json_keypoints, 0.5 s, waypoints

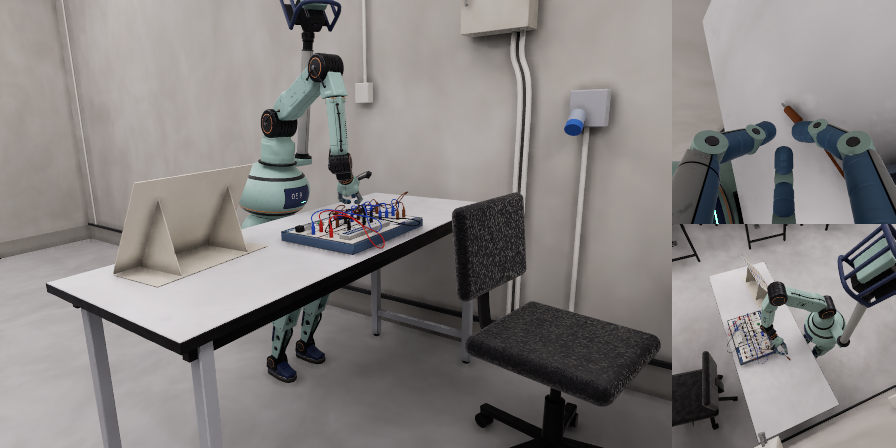R 289 85 814, -32 68 -67, 27 -61 -75, 18, tips 0 -17 146, 15 8 146, -15 8 147. Base. Camera 1470 -1468 1174, -62 75 -23, 78 63 -3
{"arm": {"points": [327.0, 4.3, 893.7, 284.0, 96.9, 827.8, 294.1, 73.7, 799.6], "thumb": [0.0, -17.0, 146.4], "index": [14.7, 8.4, 146.1], "middle": [-14.8, 8.4, 146.7]}, "base": [0.0, 0.0, 0.000]}

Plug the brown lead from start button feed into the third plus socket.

{"arm": {"points": [315.6, 24.3, 845.7, 274.3, 117.6, 779.7, 284.3, 93.9, 751.2], "thumb": [0.0, -17.2, 146.4], "index": [14.9, 8.6, 146.2], "middle": [-15.0, 8.6, 146.8]}}
